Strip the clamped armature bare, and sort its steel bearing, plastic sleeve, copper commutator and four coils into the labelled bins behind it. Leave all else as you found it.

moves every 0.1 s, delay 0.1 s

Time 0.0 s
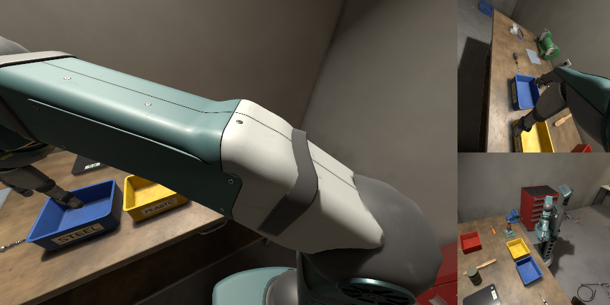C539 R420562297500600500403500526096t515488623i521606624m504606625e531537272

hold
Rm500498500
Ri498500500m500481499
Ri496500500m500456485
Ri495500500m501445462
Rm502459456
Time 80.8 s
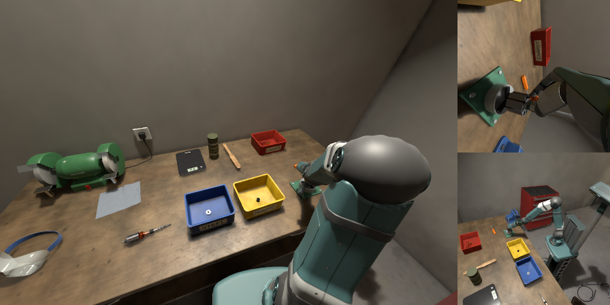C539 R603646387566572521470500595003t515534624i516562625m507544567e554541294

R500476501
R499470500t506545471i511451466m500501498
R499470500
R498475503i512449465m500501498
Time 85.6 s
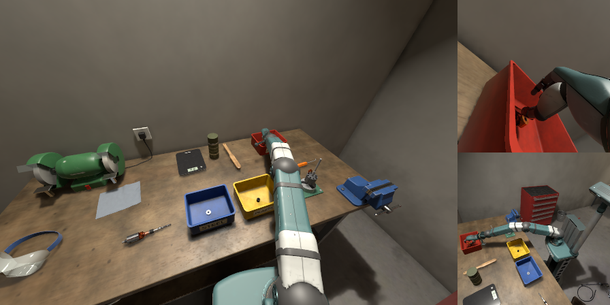C539 R566655486516586549496451587020t515523625i515572625m506543574e552599350

R499467497500500501500
R499475493500501502500
R499478483500502503500
R499476471501503505500
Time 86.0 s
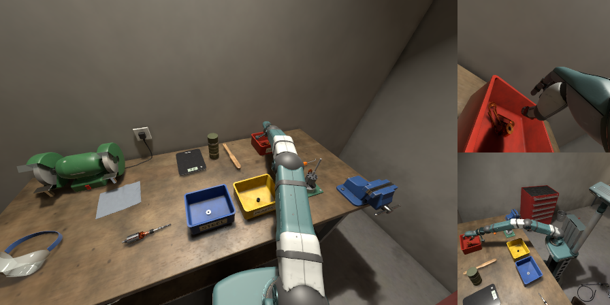C539 R565643484515586549497451587019t515523625i515571625m506543574e552592348

R499475460502504507500
R500476454501505509500
R501479452501506510500
R503480451502507512500
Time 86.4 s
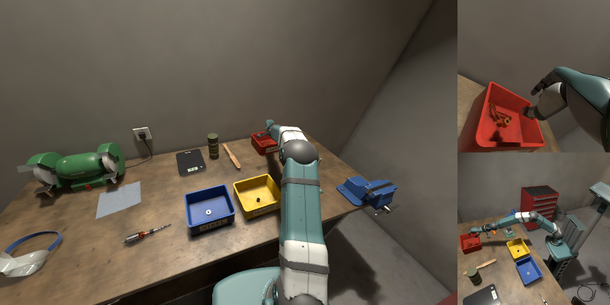C539 R565633469509586550507449586019t515523625i515571625m506543574e551570336

R505482450502508514500
R507485451502509515500
R508488454502509515500
R509490456503509515500
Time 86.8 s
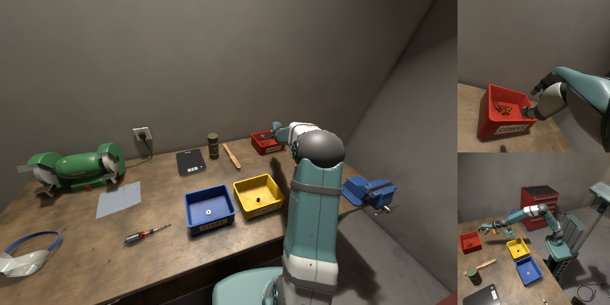C539 R567624445497584554529449581019t515523625i515571625m506543574e551550315

R510492459503509515500
R510494461503510515500
R512496462504510515500
R512497463504510515500
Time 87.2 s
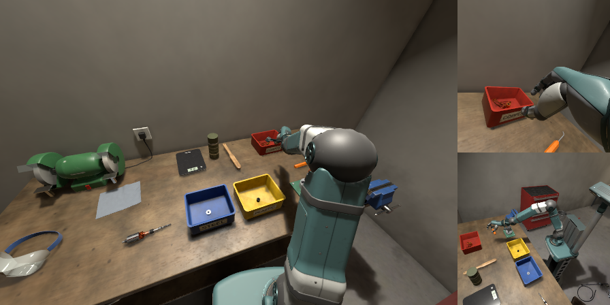C539 R570621428487579560551454573019t515523625i515571625m506543574e550543302

R513497464504510515500
R514499465504510514500
R515501465505510514500
R517502465505511514500
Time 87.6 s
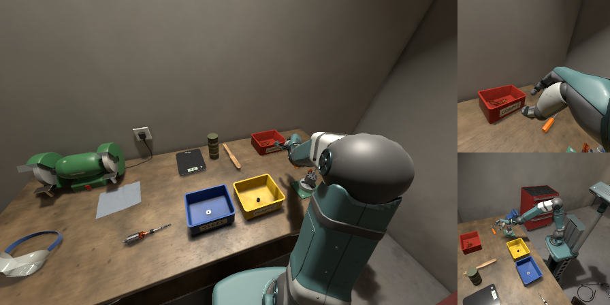C539 R575619414480572566568461562019t515523625i515571625m506543574e550540293

R519504465505511513500
R520506465505511513500
R522508465505512513500
R525511465505513512500
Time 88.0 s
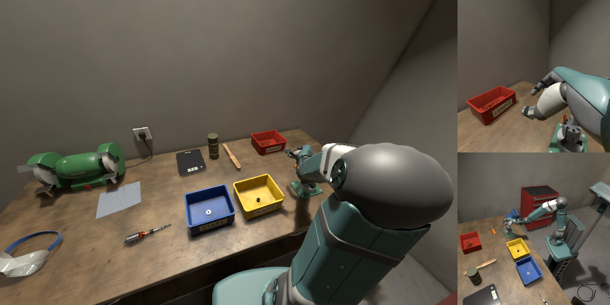C539 R582621399478562575584473547019t515523625i515571625m506543574e549538285

R529515466505513511500
R532519468506514510500
R536525473506514509500
R537529480505513508500
